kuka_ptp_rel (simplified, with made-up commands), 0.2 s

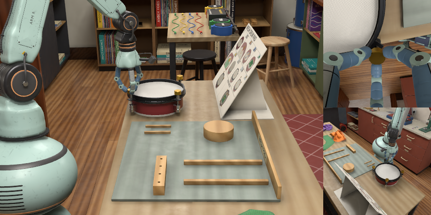R joints 50 11 120 10 42 165, 248 -309 961, 1 -2 -100, -74 67 -2, 21, tips 0 -18 146, 16 9 146, -16 8 146. Torso joints 249. Base. Camera -1341 -509 1538, 92 5 -38, 4 -100 -3

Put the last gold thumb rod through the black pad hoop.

PTP_REL {A1 -0.25, A2 0.10, A3 -0.19, A4 -0.47, A5 0.43, A6 -11.36}
GRIP(24.9)
SET_thumb({thumb_x 0.0, thumb_y -6.3, thumb_z 1.1})
SET_index({index_x 6.2, index_y 4.1, index_z 1.1})
SET_middle({middle_x -7.4, middle_y 4.0, middle_z 1.0})
